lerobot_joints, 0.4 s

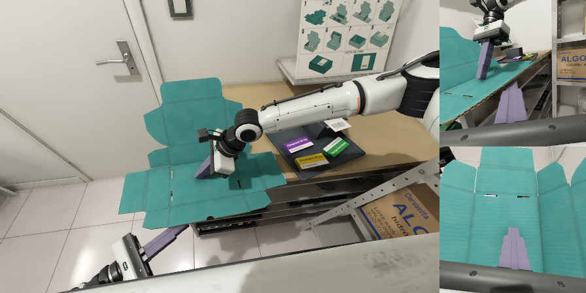R joints 90 29 -115 106 88 -36 171, 415 19 861, 5 51 -86, 100 -9 1, 0. L joints -41 28 -10 113 129 -44 57, 269 72 855, 51 -86 -2, -86 -51 0, 0. Torso joints 390. Base. Head -8 52. Camera 143 -11 1352, 61 -9 -79, -14 -99 0
{"right_j1.pos": 90.1, "right_j2.pos": 29.0, "right_j3.pos": -114.9, "right_j4.pos": 106.3, "right_j5.pos": 87.5, "right_j6.pos": -35.7, "right_j7.pos": 170.6, "right_grip.pos": 0, "left_j1.pos": -41.1, "left_j2.pos": 27.7, "left_j3.pos": -9.6, "left_j4.pos": 113.2, "left_j5.pos": 129.2, "left_j6.pos": -43.6, "left_j7.pos": 57.0, "left_grip.pos": 0, "t1.pos": 389.9, "forward.pos": 0.0, "left.pos": 0.0, "turn_left.pos": 0.0, "pan.pos": -8.0, "tilt.pos": 52.1}

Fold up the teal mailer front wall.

{"right_j1.pos": 88.9, "right_j2.pos": 28.2, "right_j3.pos": -115.6, "right_j4.pos": 105.0, "right_j5.pos": 87.1, "right_j6.pos": -35.4, "right_j7.pos": 170.4, "right_grip.pos": 0, "left_j1.pos": -34.6, "left_j2.pos": 42.1, "left_j3.pos": -13.5, "left_j4.pos": 124.8, "left_j5.pos": 122.0, "left_j6.pos": -28.5, "left_j7.pos": 77.6, "left_grip.pos": 0, "t1.pos": 389.4, "forward.pos": -0.1, "left.pos": 0.0, "turn_left.pos": 0.0, "pan.pos": -8.1, "tilt.pos": 52.0}
